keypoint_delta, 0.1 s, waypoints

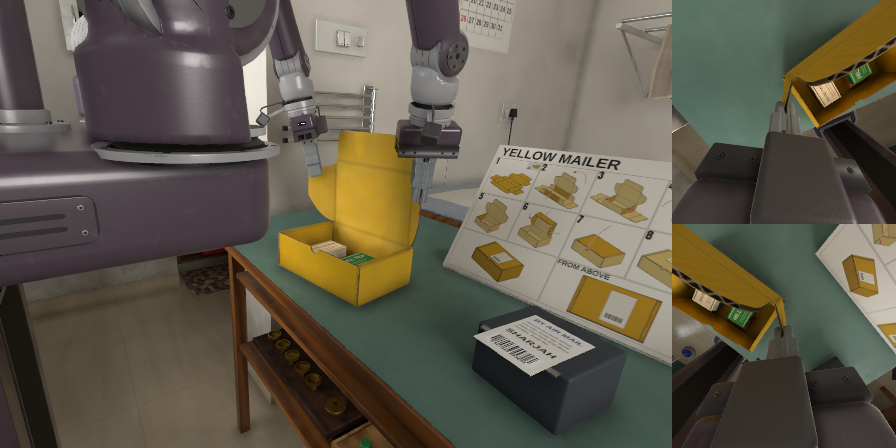R 150 135 631, 2 97 23, 100 -2 -1, 2. L -41 134 832, 24 97 1, -5 2 -100, 2. Base. Camera 328, 1 30 95, 100 -4 0

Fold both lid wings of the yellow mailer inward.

R462505513532499500518500482 L511505461500500532482500518 B500500500
